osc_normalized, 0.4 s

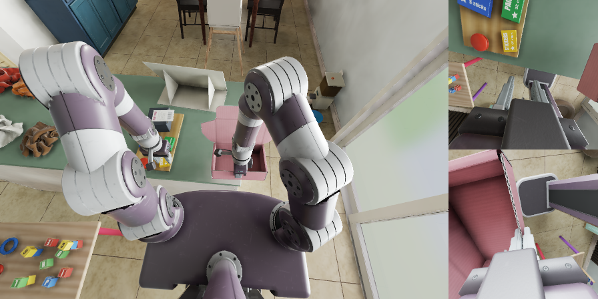R 267 -43 131, -15 1 -99, -99 -1 15, 6. L 298 271 181, 0 0 -100, 0 -100 0, 38. Base. Head 3 62. Camera 6 3 844, 47 2 -88, 5 -100 0

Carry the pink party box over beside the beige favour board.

[0.005, 0.011, 0.001, -0.004, 0.002, 0.000, 1.00, 0.004, 0.012, -0.004, -0.004, 0.001, 0.000, 0.19, 0.150, 0.474, 0.002, 0.000, 0.000]
